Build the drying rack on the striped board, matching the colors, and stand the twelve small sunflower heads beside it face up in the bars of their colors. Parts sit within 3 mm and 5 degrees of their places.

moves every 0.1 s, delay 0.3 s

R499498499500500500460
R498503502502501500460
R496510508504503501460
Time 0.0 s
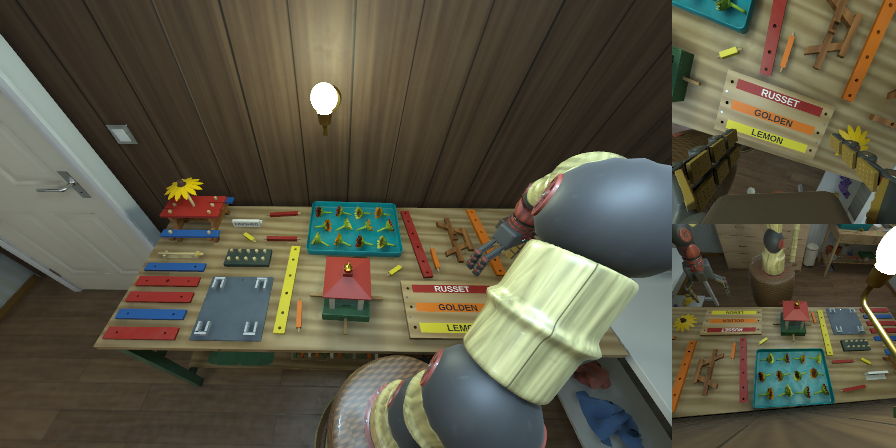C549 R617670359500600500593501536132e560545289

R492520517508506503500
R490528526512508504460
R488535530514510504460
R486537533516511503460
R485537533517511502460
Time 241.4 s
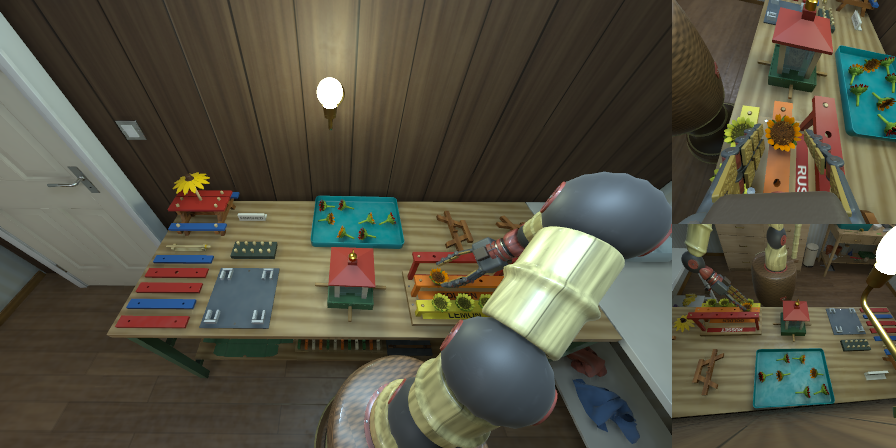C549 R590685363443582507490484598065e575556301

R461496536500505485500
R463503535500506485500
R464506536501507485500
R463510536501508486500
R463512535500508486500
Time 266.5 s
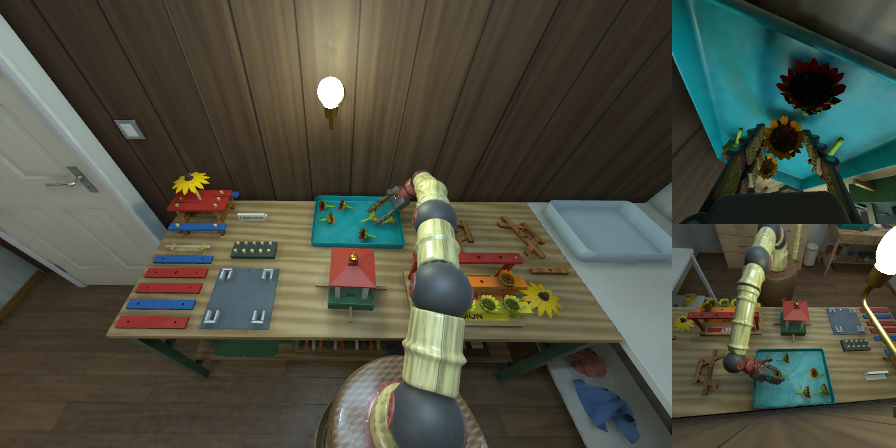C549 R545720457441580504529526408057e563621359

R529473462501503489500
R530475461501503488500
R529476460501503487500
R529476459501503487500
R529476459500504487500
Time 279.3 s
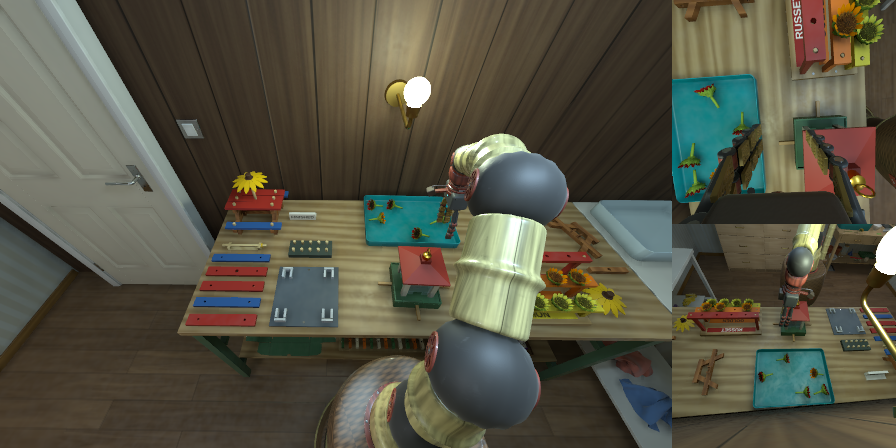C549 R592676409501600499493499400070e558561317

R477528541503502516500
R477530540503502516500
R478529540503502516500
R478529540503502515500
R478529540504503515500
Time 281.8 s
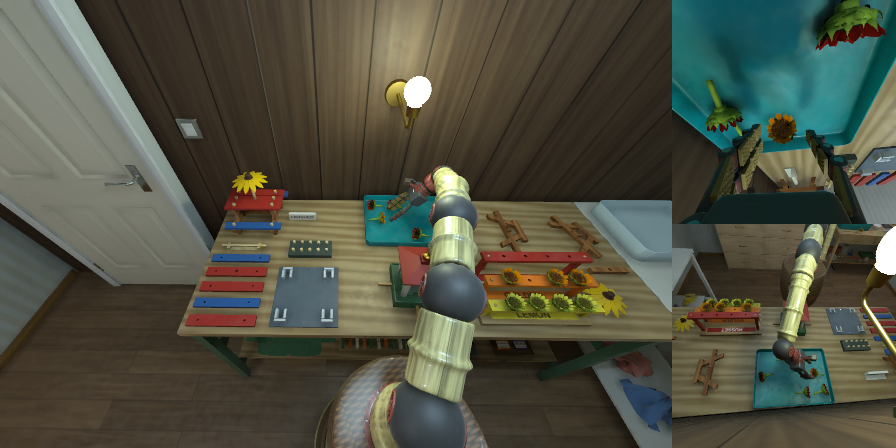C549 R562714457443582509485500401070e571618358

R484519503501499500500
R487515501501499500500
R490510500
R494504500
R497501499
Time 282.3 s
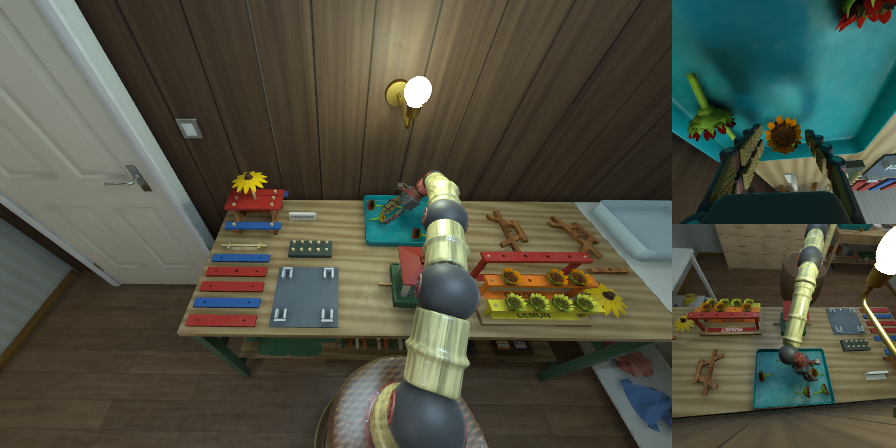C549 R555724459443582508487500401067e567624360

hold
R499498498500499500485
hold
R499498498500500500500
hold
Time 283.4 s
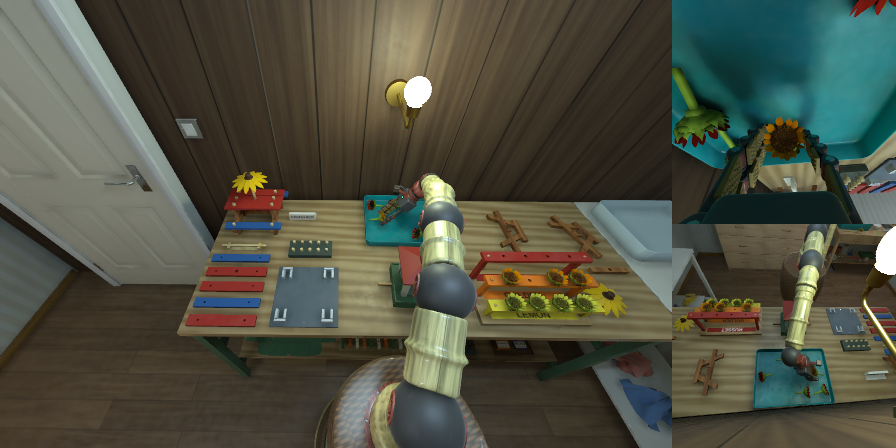C549 R554726459443582507487500401056e567626361

hold
hold
hold
R504490498
R510480496
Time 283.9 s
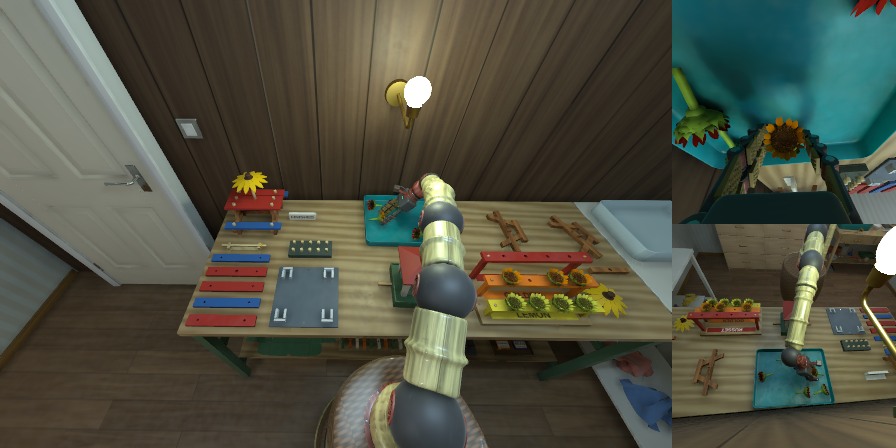C549 R553726460443582507487500401056e567626361

R519467491500500497500
R526462484500499494500
R531463476499498490500
R535470468498497487500
R536474465497497485500
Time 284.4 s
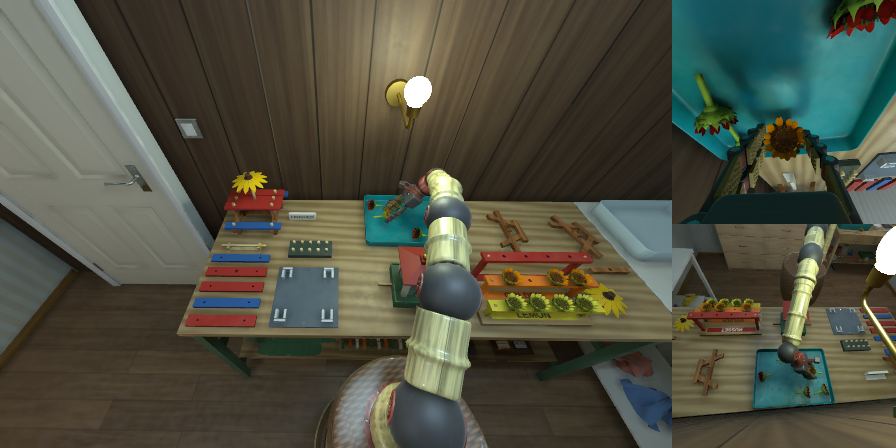C549 R563713455448585507487501401056e569616357

R537475464497499485500
R537475464498501486500
R537475463498502487500
R536475463497505488500
R536475464497508490500
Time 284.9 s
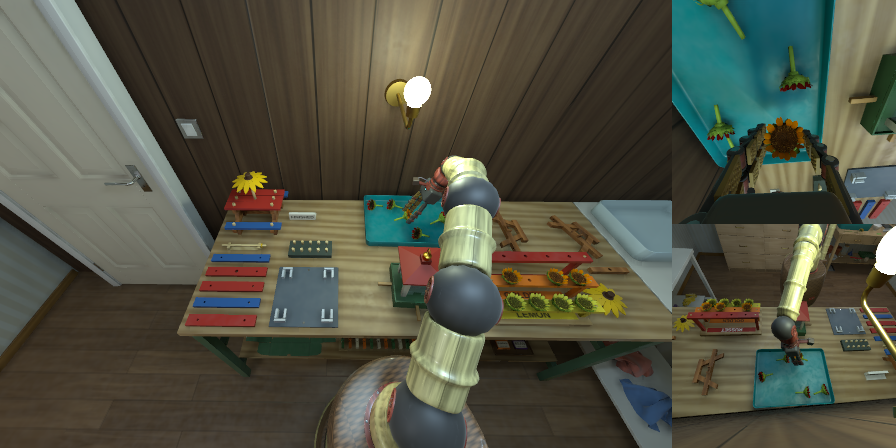C549 R583700437470595504488501401056e570592345

R536476464498510492500
R536476463498511493500
R537476463497510493500
R537476463497507492500
R536476463496504490500
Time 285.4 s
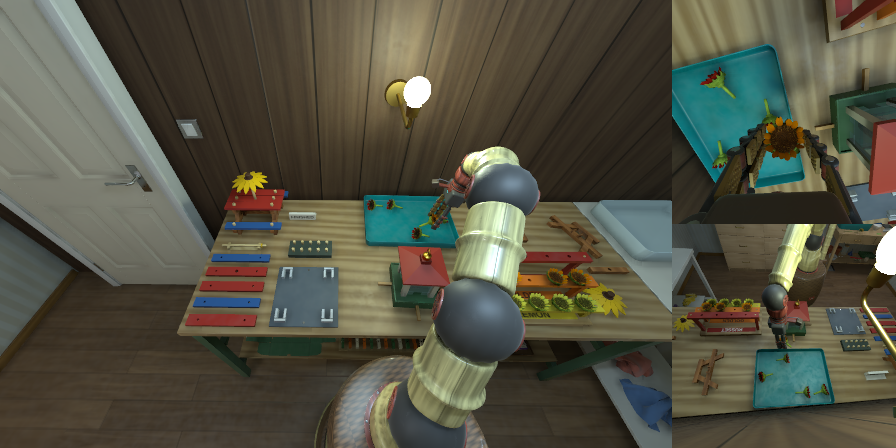C549 R601689421485599505474501403056e571575331

R536475463495501488500
R536475463495498487500
R537476463495496486500
R538478463495494485500
R538480462495493484500
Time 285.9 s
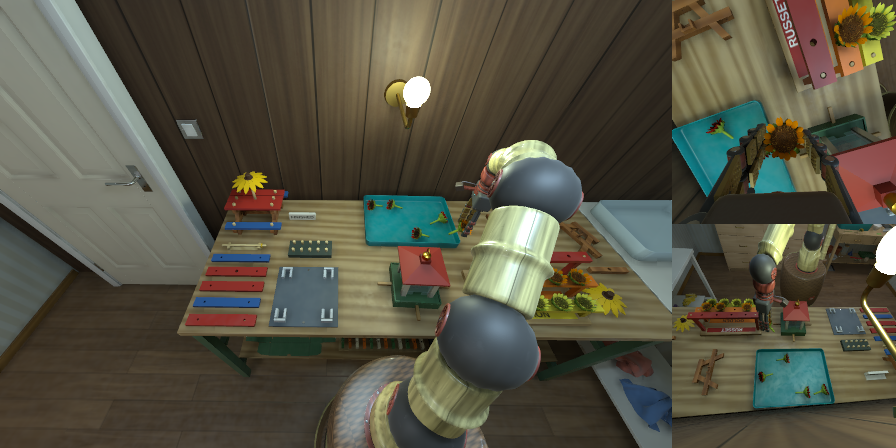C549 R620677402504600499469500405056e570564318

R539484462495492484500
R540488461496491484500
R541495461497491484500
R541501462497492484500
R539508464497492485500
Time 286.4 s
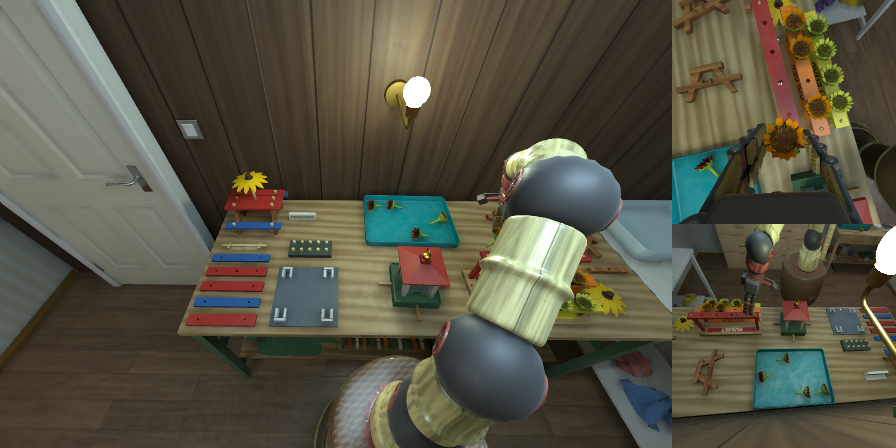C549 R642668383531595495482500402056e568557307

R536513468498492487500
R529515474499493490500
R521515481500495492500
R512513488500497495500
R504511494500498497500
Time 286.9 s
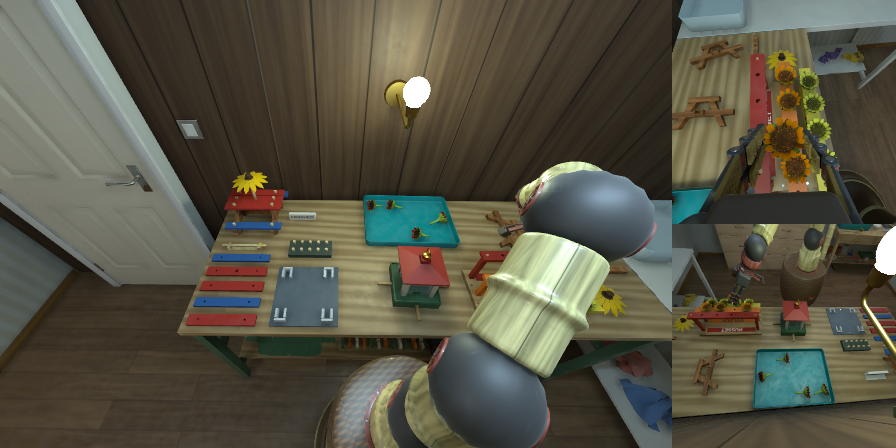C549 R662674366553585498496500400056e569557299

R501506497
R500503498
hold
hold
Re499510499
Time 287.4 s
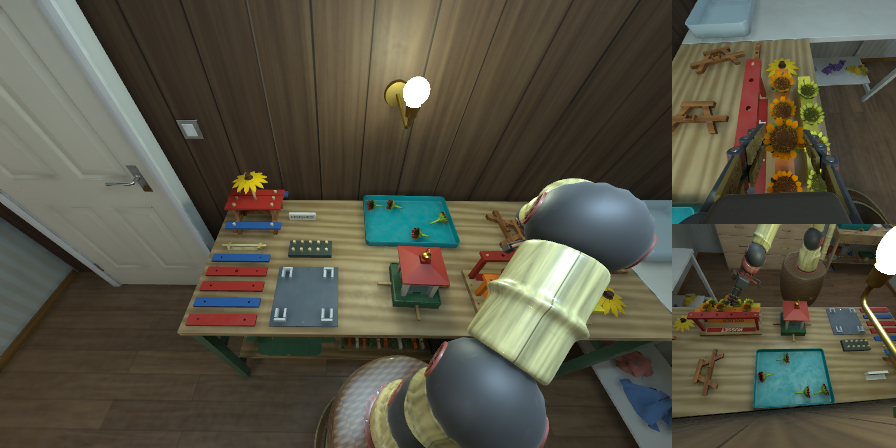C549 R665679363557582500499500400056e570559299

hold
Re500508500
hold
hold
hold
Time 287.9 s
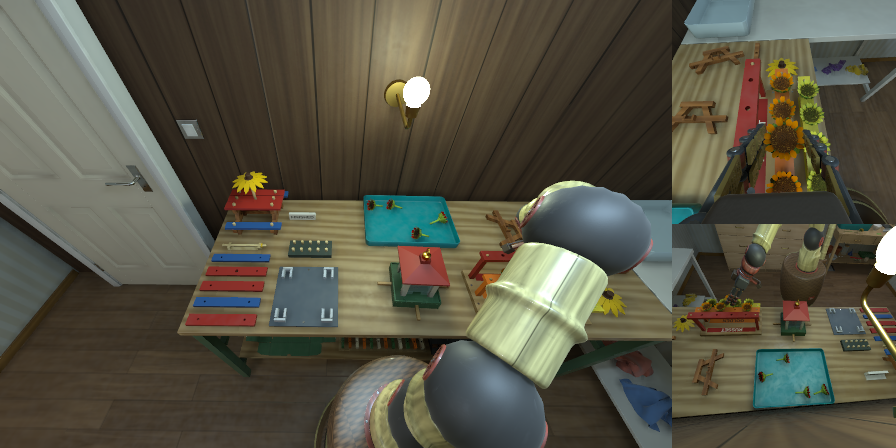C549 R665679363557582500499500400056e570561298

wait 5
R499500499
R499502500
R499503500
R499503500499500500500
R499503500
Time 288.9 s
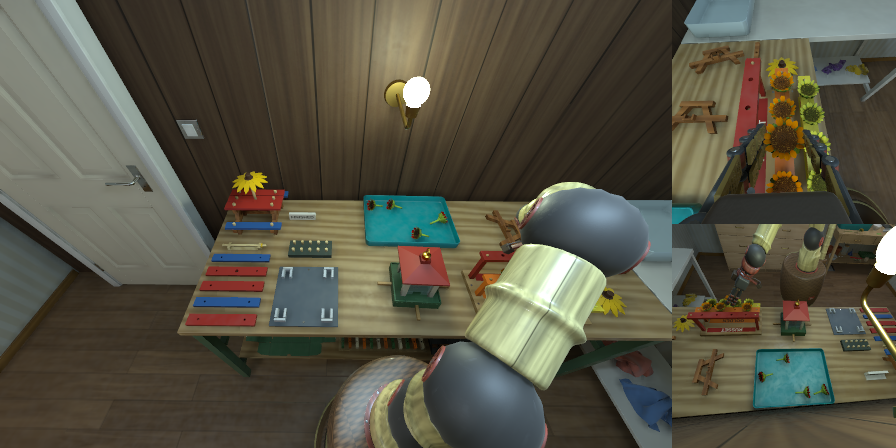C549 R665680363557582500499500400056e570561298

R499503500
R499503499
R499503499
R500503499
R500504499
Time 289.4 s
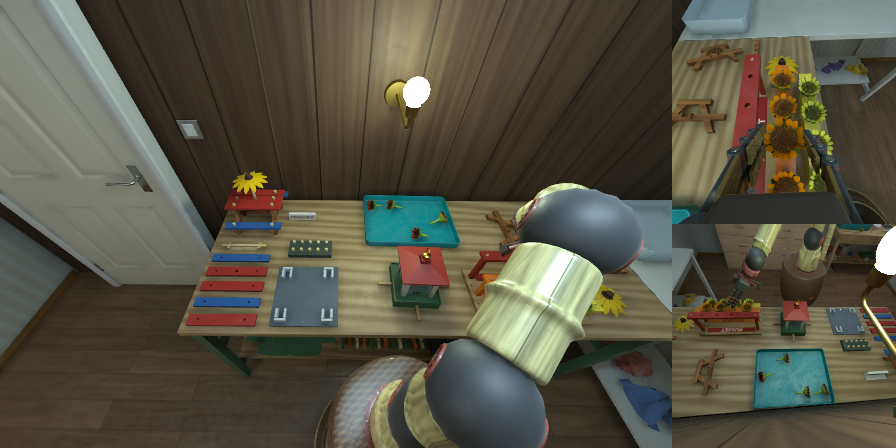C549 R665683363557582499499499400056e571563300

R500504498
R499504498
R499503498
R499503499
R499504499
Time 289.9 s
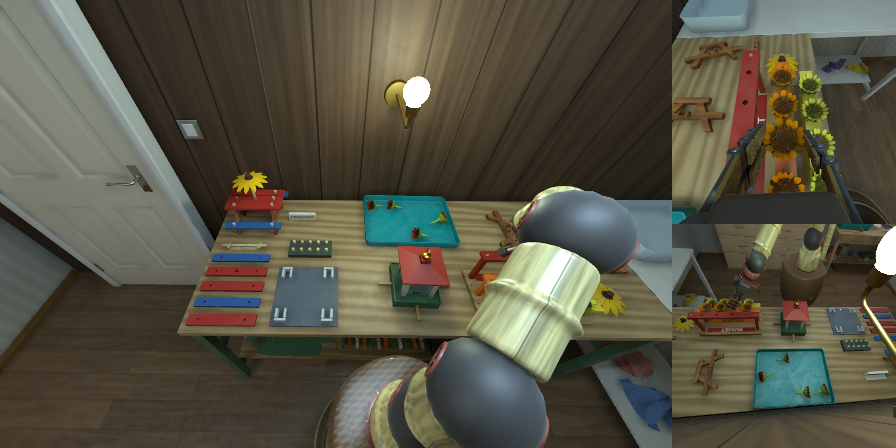C549 R665686363557582499499499400056e571564301

R499504499
R500504499
R500503499
R499504498
R499504498
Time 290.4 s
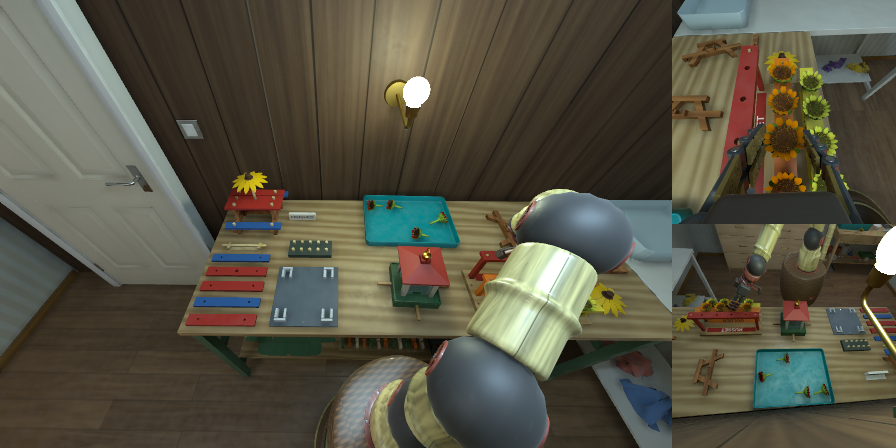C549 R665689364557582499499499400056e572566302

R499504499
R499504499
R499504499
R500504498
R500503498
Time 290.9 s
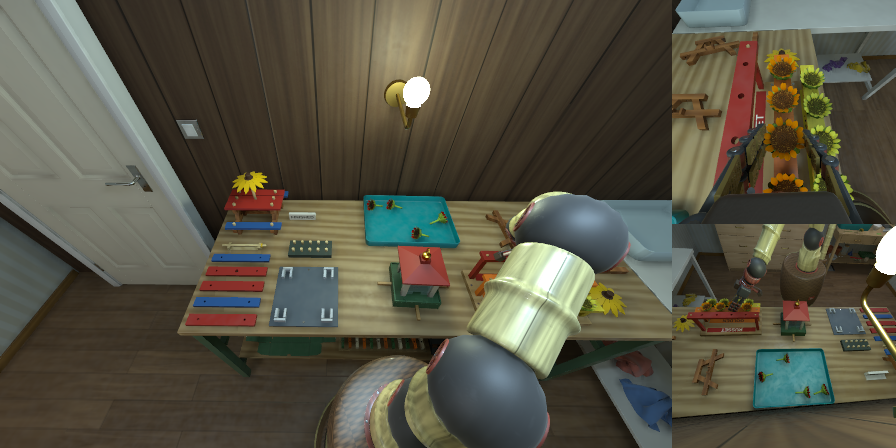C549 R665692364557582499499499400056e573568302

R499503499
R499501499
hold
hold
R500498499500500501510
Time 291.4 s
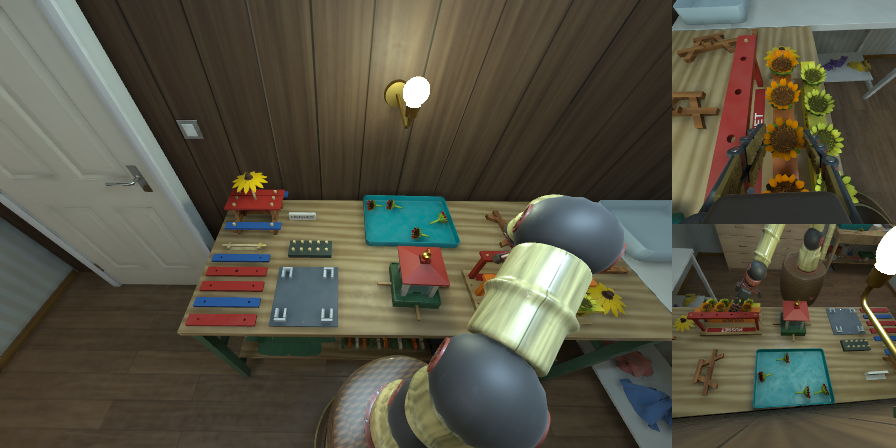C549 R665694364557582499499499400056e574569303

R500498499500500501509
hold
R499498498
hold
hold
R499494499
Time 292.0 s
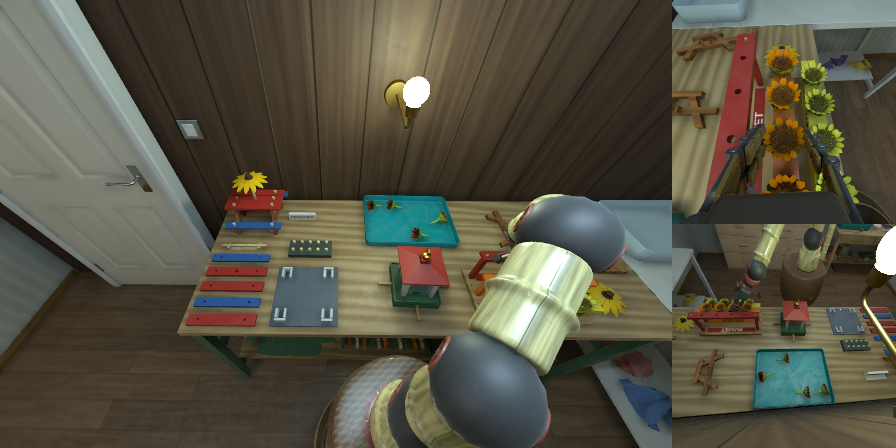C549 R665695364556583499499499400064e574569303

R497485499
R493472499500500500505
R488459499
R483455503500497501500
R477462510500491503500
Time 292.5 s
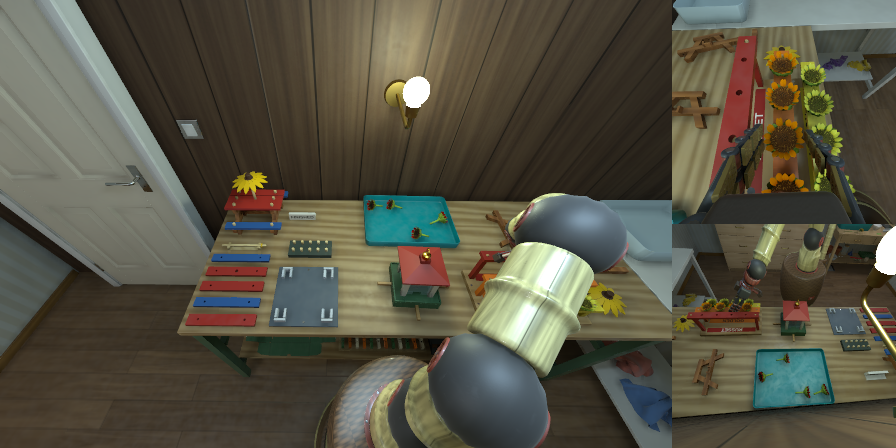C549 R664689363557582499499499400065e571565301

R474475516499487505500
R474490520498485506500
R475501521498483507500
R475507520498483507500
R475506520498483506500
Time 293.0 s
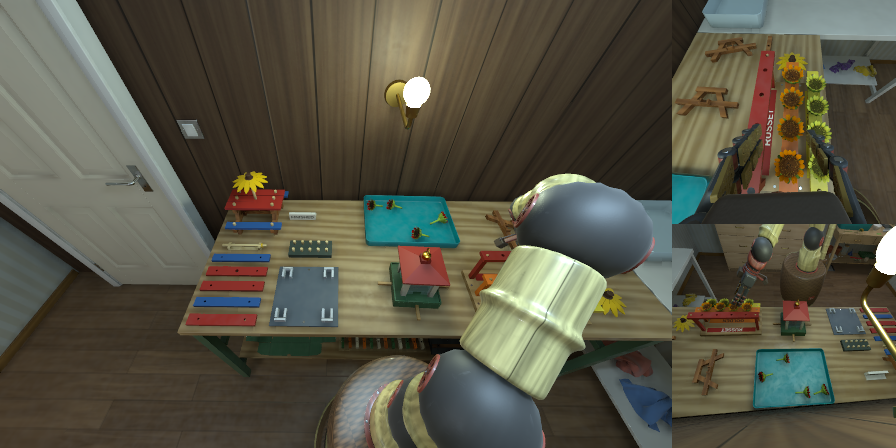C549 R654673369552585506514499401070e564555296

R475506520497483506500
R475506520497483506500
R475506520497483506500
R475506520496483505500
R475506520496483505500
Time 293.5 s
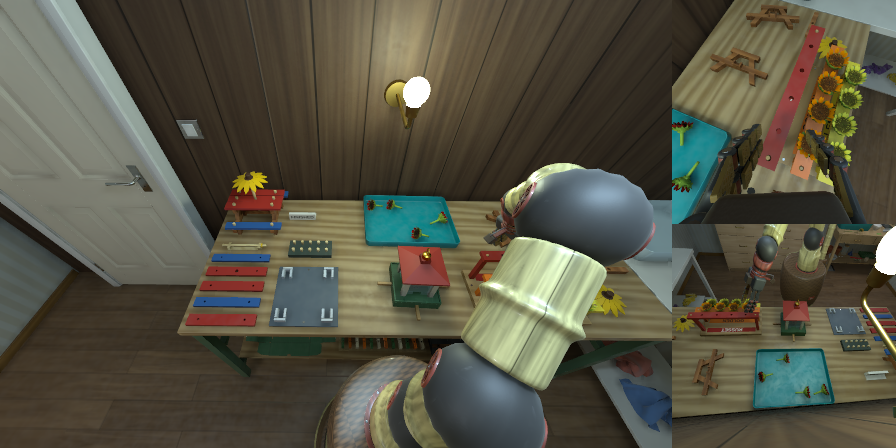C549 R639677381538591516547496412070e564554299

R475506520496483505500
R475506520496483505500
R476505520495483504500
R476506519495483504500
R476505519495483503500
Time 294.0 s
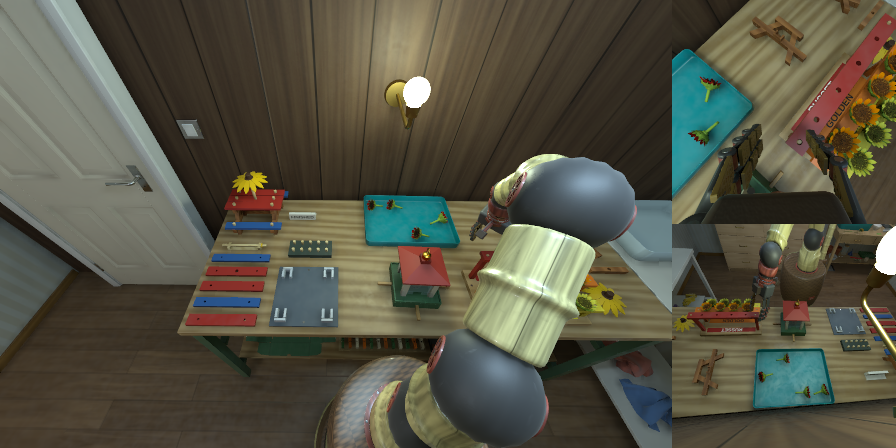C549 R627680391525595518570495429070e564555305

R475505519495483503500
R475505519495484503500
R476505519494484502500
R476505519494483501500
R476505519494483501500
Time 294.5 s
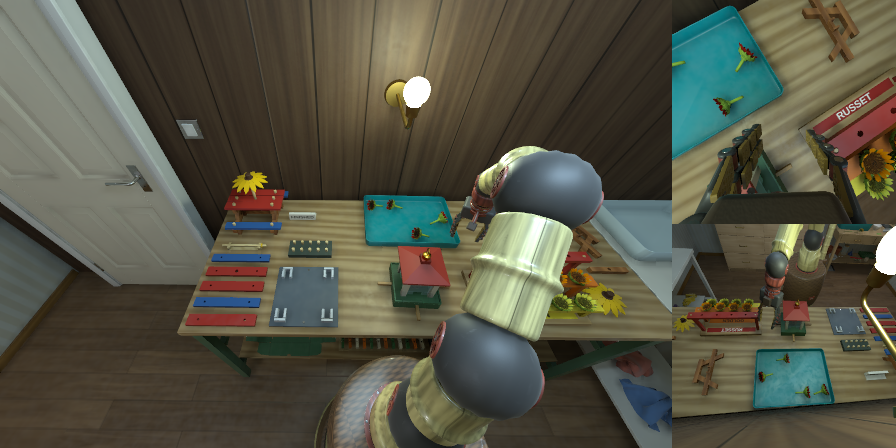C549 R614684402514598514589494455070e564559314

R476505519495483501500
R476505519494483501500
R476505519494483500500
R476505519494484500500
R475506518494484499500
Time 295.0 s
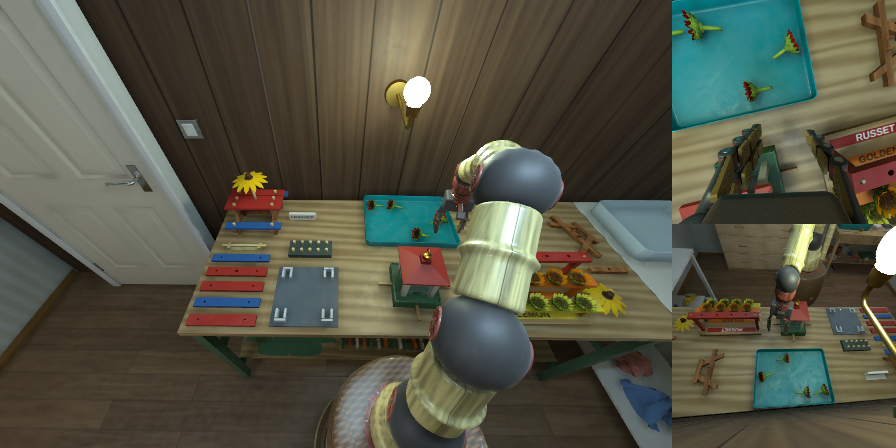C549 R601688413509599506599492486070e562565325

R476504519495483499500
R476505519495483498500
R477505519495483498500
R476505520495483498500
R477505519495483497500
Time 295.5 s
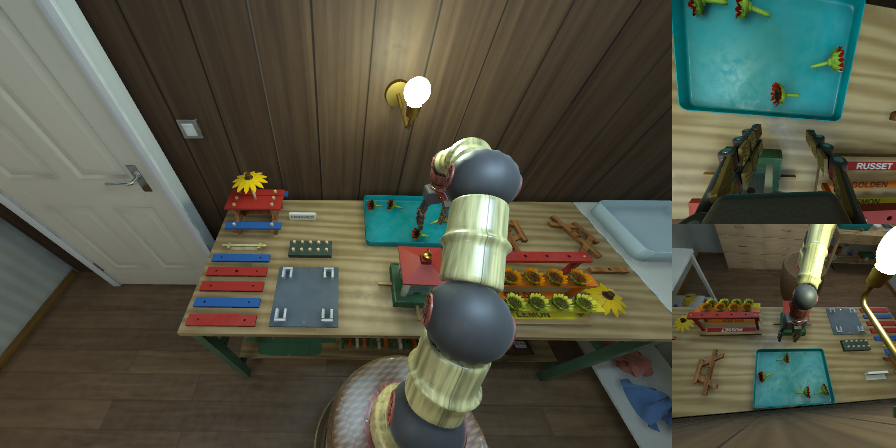C549 R587692425510599496597491521070e557573337

R476505519495483497500
R476505519495483496500
R476504519496483496500
R477504519496483496500
R477504519496483496500
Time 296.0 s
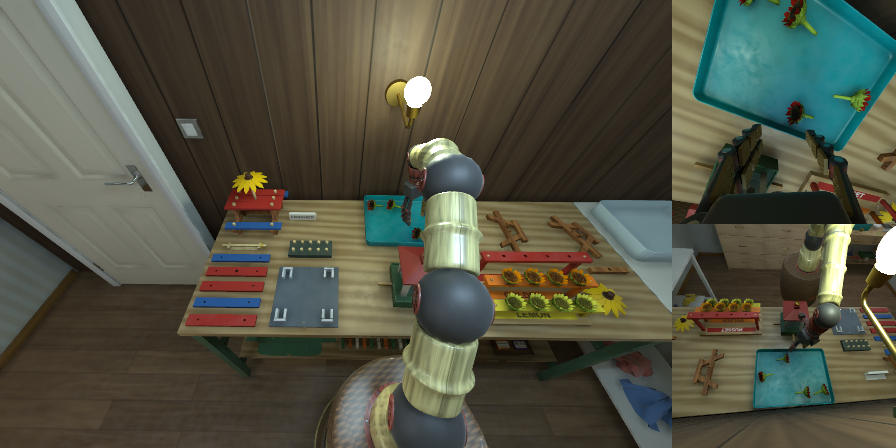C549 R575696436518598490585490552070e550582347

R476505520496483495500
R476506520497483495500
R477505519497483495500
R477505519498483494500
R477504520498483494500
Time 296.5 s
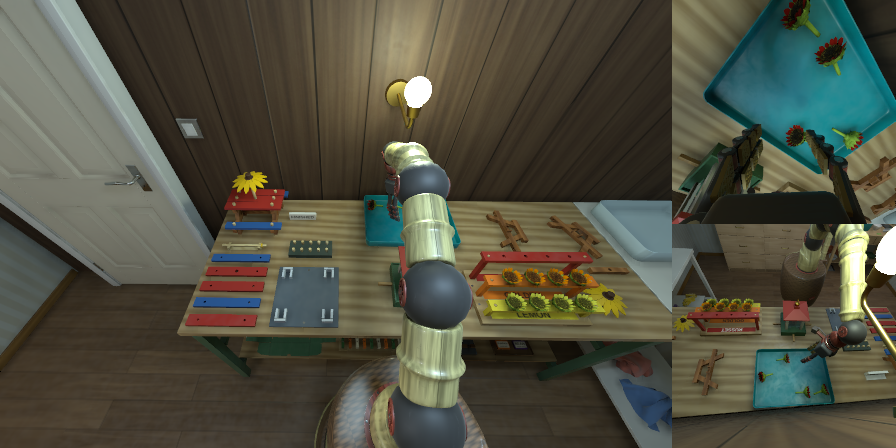C549 R564699446528595490565489575070e540593355

R476505519498483494500
R477504520499483494500
R476505519499483494500
R477504519499483494500
R476505520500482494500
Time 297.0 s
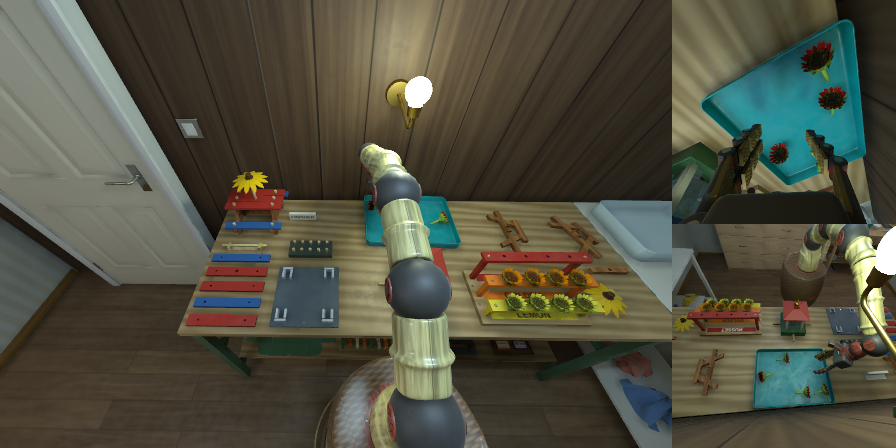C549 R551703457540591495537488592070e530604360

R476505520500482494500
R477505519501483494500
R479505519501483494500
R483507517501485494500
R487509515501488495500
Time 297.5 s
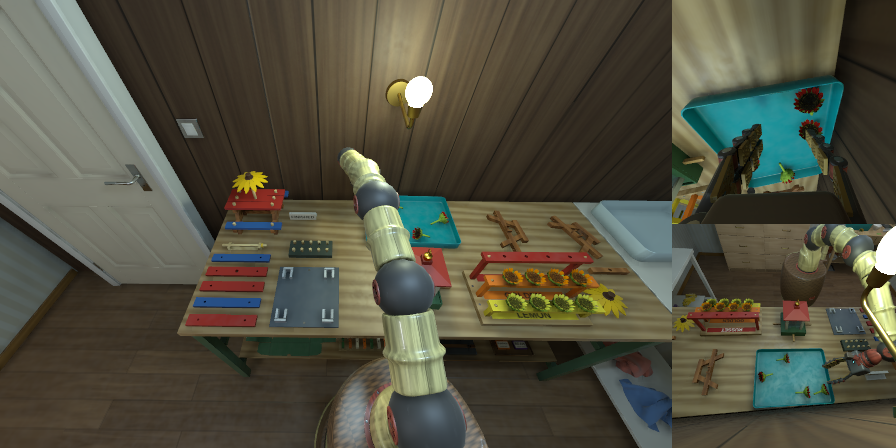C549 R539706468550586508504488599070e520613363

R494510512501491497500
R499509508501494499500
R502507504501497499500
R503504500
R502501499
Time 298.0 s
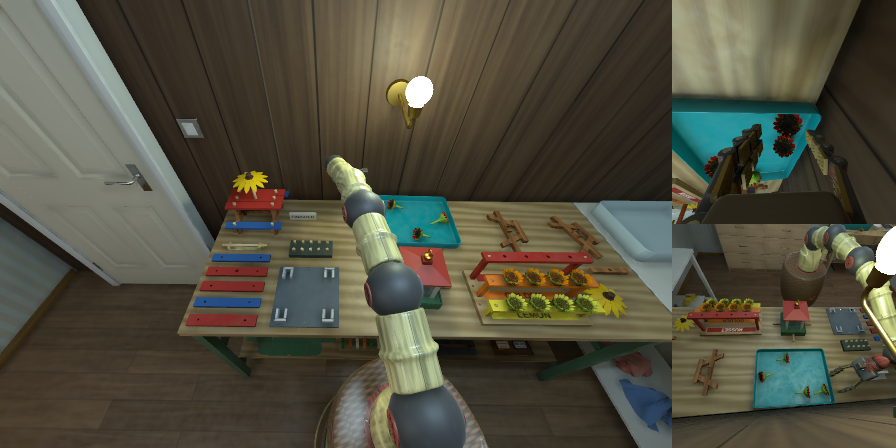C549 R532712477554582521481488597070e517621364

hold
hold
hold
hold
R500498497
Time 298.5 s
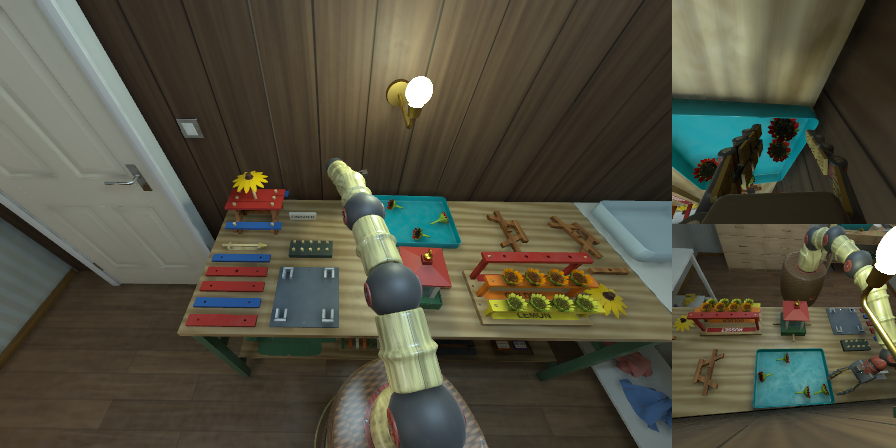C549 R533714478554581522479488597070e516622365

R501498497
hold
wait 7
R505505500501500500497
R511513502
R515519503
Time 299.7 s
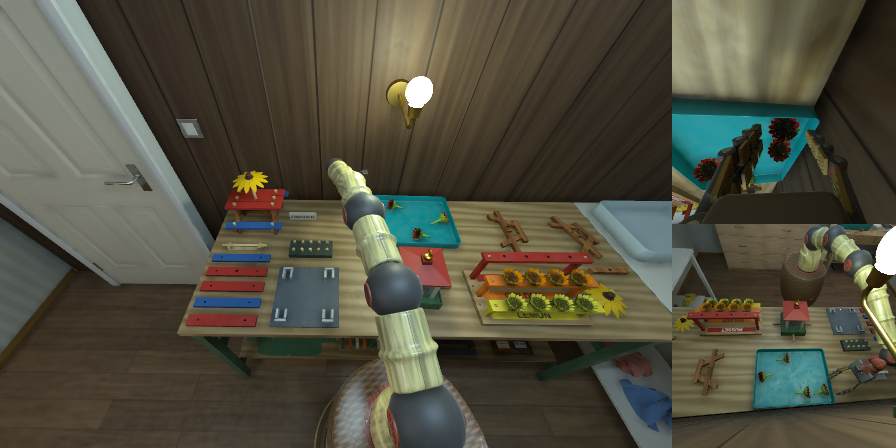C549 R533714478554581522479488597070e517622365

R516518504
R513515503500500500500
R508510501
R504504499
R502500498
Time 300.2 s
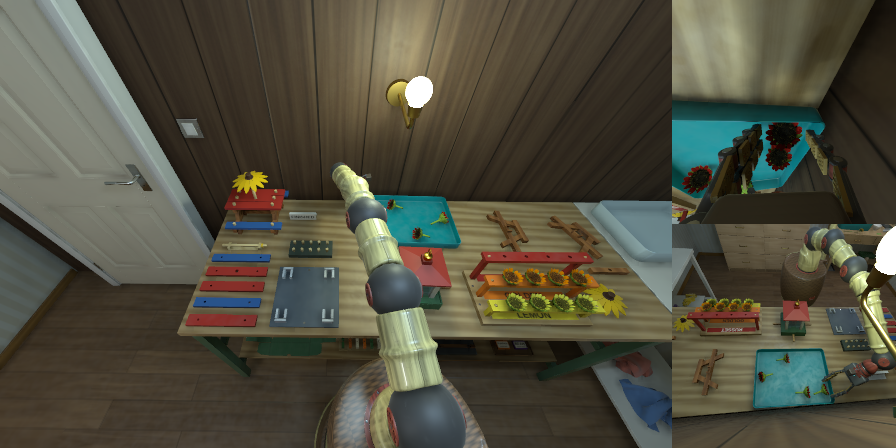C549 R540723481554581522479487597067e520631367

R501498498
R500498498500500500486
hold
hold
R501498497
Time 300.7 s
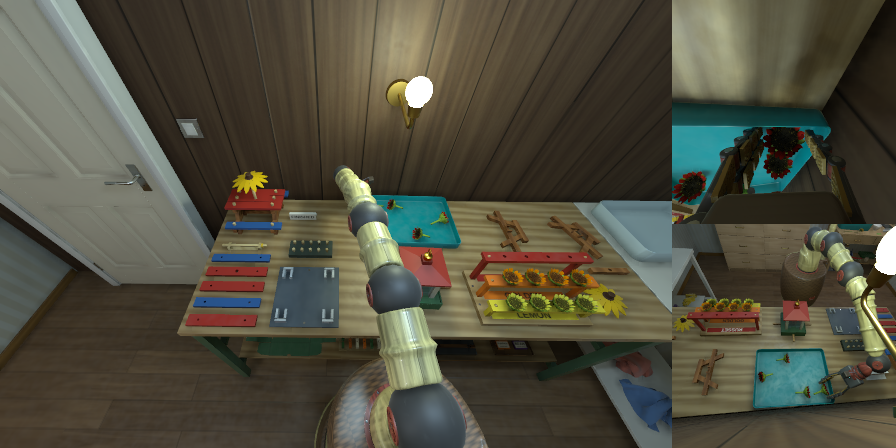C549 R541725482554581522479487597067e520633367

hold
hold
hold
hold
R500498497501500500495
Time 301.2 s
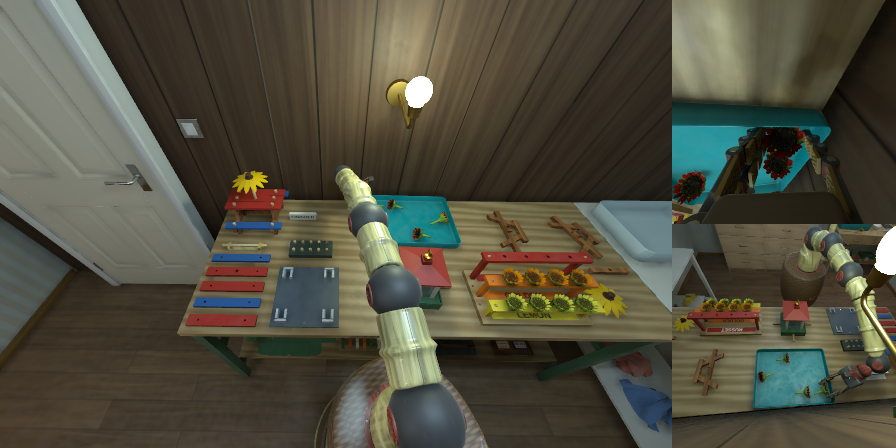C549 R541725481554581522479487597057e521633367

hold
R500498498500500500500
R500498498
hold
hold
hold
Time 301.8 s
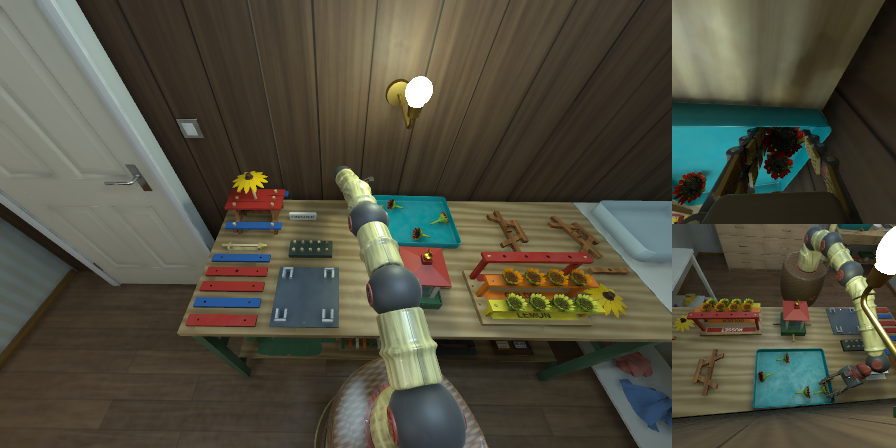C549 R541725482554581522479487597057e521633367

R496490495
R492480492
R493467483500500502500
R500463472499501505500
R513467463498502508500
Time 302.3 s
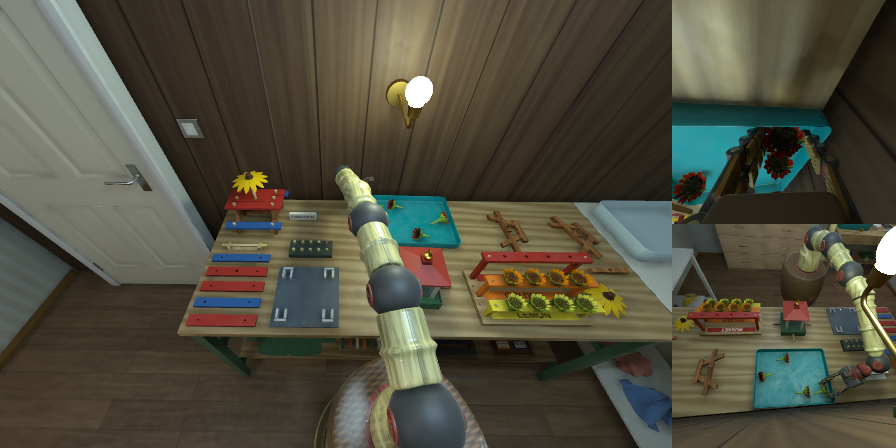C549 R540724480554581522479487597057e520628366

R525478458497502510500
R532485456496502511500
R533487457496502511500
R532487457497502511500
R531486457497502510500
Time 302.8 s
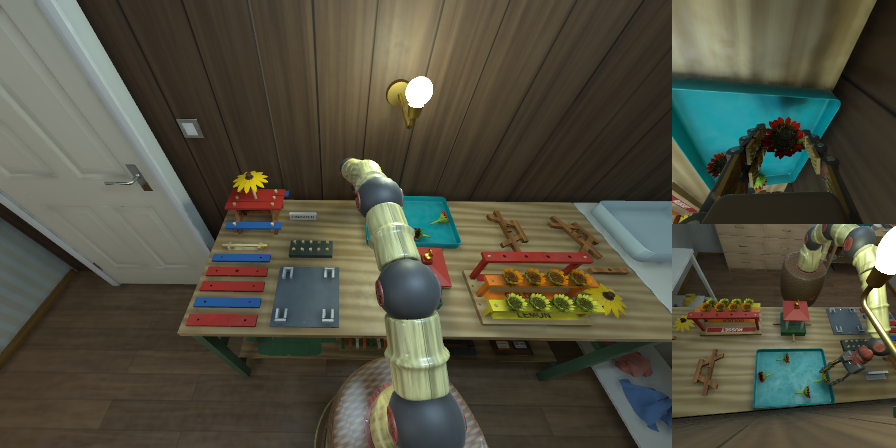C549 R546709465544587520482486597057e528596356

R532485457497502510500
R533484458497502511500
R534484459497501511500
R534483460496501511500
R535482462496502511500
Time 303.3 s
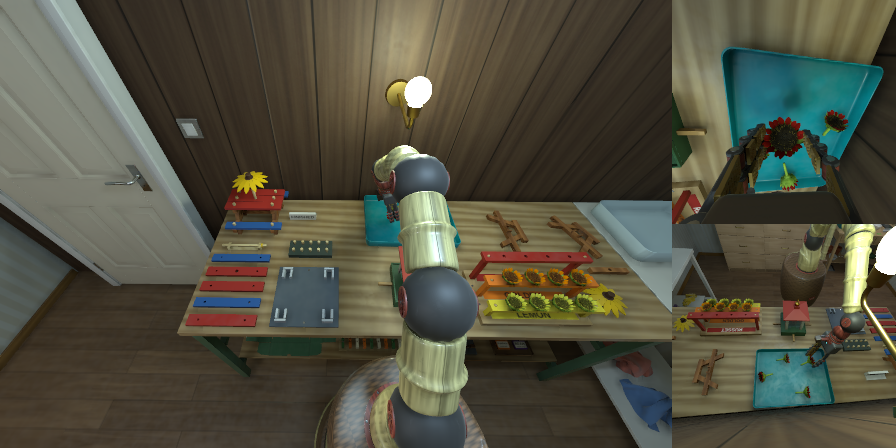C549 R563703442526595515488488599057e543576342

R535481463497502511500
R536480464498501511500
R537479465497501511500
R538478467497501511500
R539477469497501511500
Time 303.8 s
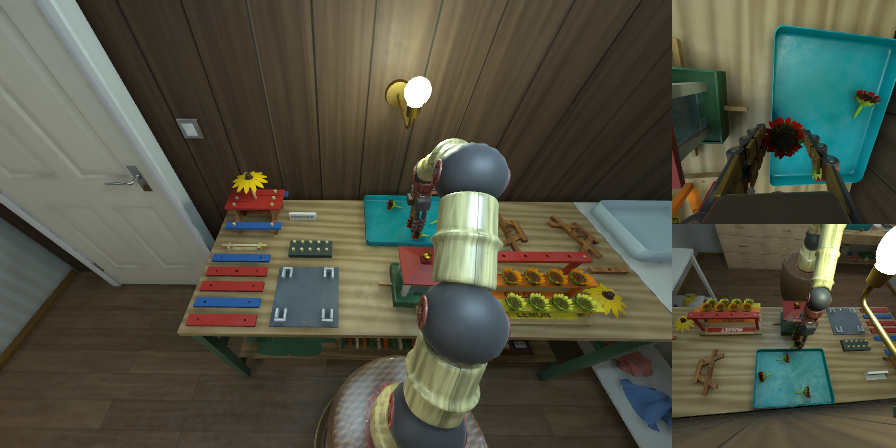C549 R581694422507599510493490599057e557565329

R539476470498501511500
R539475470498501511500
R540474472498501511500
R540474474497500512500
R540474475497500512500
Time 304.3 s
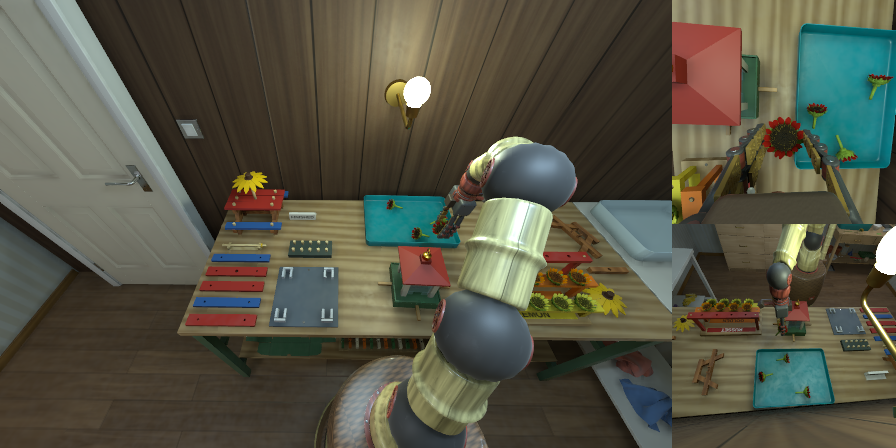C549 R602683406486599506497493600057e571560320

R541473477498501511500
R541472477498501511500
R541472478498500511500
R541472479498500511500
R541474479498500511500
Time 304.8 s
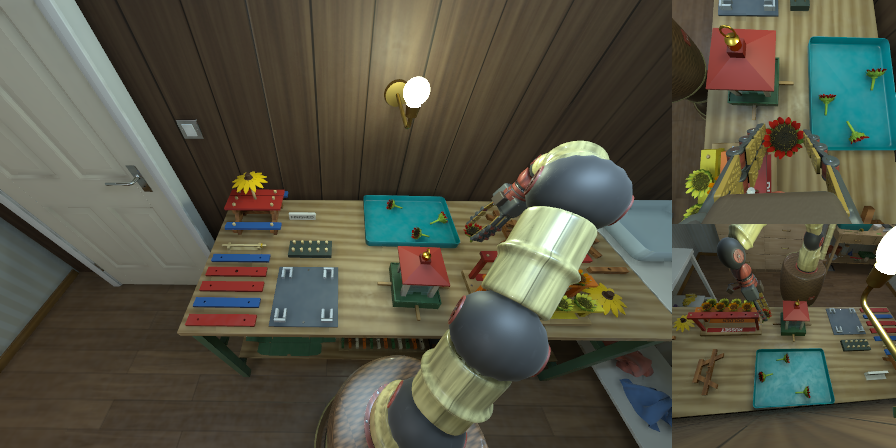C549 R623669393465594503499496600057e586564316

R539486479499500511500
R534501482499500510500
R521515488499500506500
R508523495
R499520499500500500500
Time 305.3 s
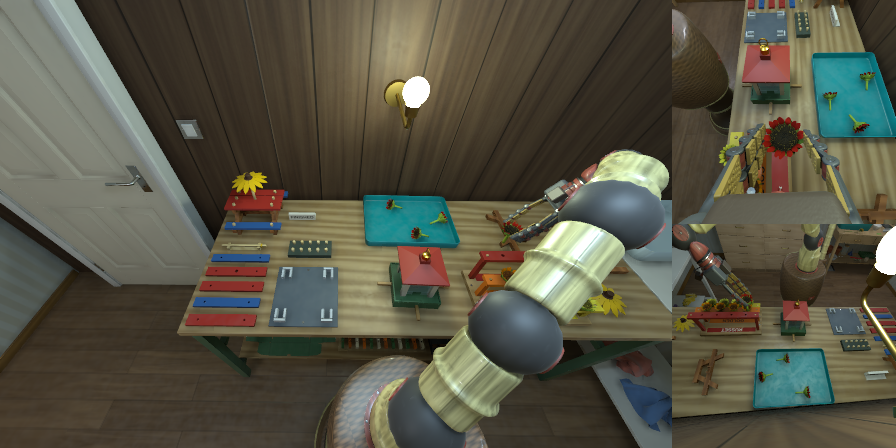C549 R647659382445583501500499600057e605578316

R497513499
R499507498
R500504498
hold
hold
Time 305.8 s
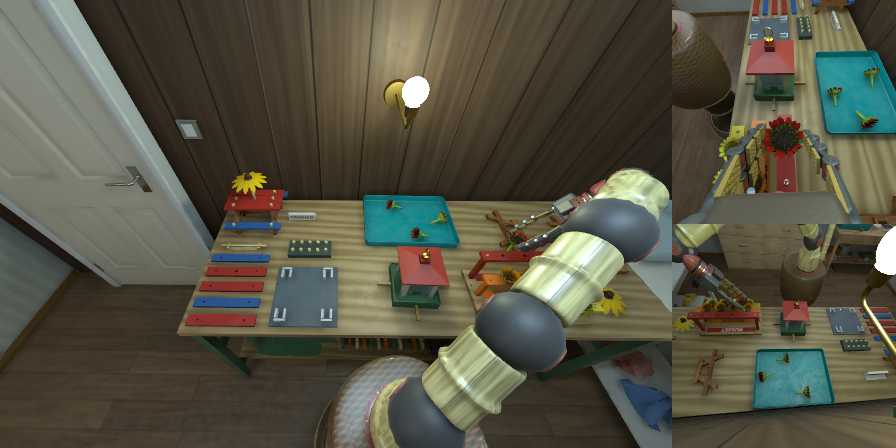C549 R649668381443582500500499600057e608583317

hold
hold
hold
hold
R498498499
hold
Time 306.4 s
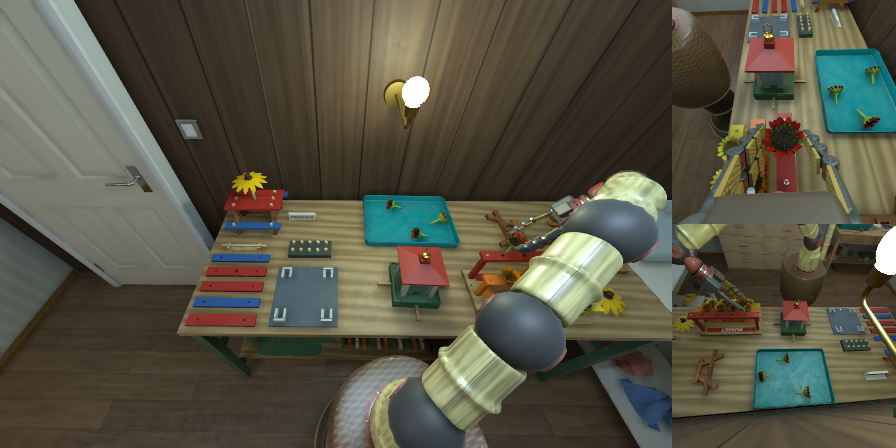C549 R649669381443582500500499600057e608583317

hold
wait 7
R499500498
R498502499
R498503499
R498503499
